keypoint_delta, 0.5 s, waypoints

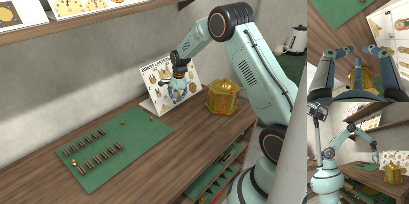R 90 638 937, -6 99 12, 28 -10 95, 27, tips 0 -21 147, 19 10 147, -19 11 146. Base. Camera 1587, -3 57 82, 100 5 0

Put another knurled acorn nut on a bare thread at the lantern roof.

R395524484524502513465494509t500501500i499499500m500500500 B500500500
